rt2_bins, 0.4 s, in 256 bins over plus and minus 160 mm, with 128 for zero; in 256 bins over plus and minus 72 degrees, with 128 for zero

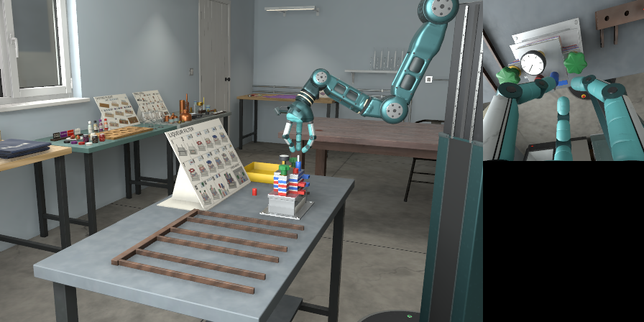R 479 -135 1013, 0 0 -100, -99 -16 0, 26, tips 0 -22 152, 18 11 153, -18 10 152. Base. Camera 1077 1317 1316, -25 -94 -22, -97 26 1

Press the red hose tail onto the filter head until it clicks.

0 102 58 104 128 129 106 176 128 126 128 131 130 128 126 129 128 128 128 128
